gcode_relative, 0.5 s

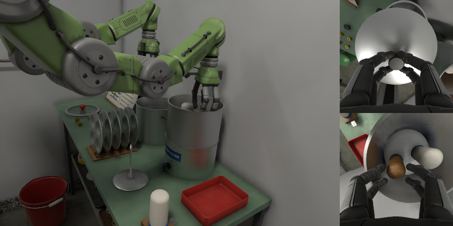R 630 -40 1052, 0 0 -100, 31 95 0, 43, tips 18 -30 147, 18 29 147, -18 29 146, -18 -29 146. L 578 290 1112, 0 0 -100, 50 -87 0, 6, tips 19 10 145, 18 -12 145, -18 -12 145, -18 13 145. Base. Camera 96 -605 1319, 53 77 -36, 83 -55 6

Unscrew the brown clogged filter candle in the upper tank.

T1 G91 G1 X0.6 Y-0.2 Z0.2 A0.3 B0.0 C-59.7 S43.7
T2 G91 G1 X0.0 Y0.0 Z0.0 A0.0 B0.0 C0.0 S0.0
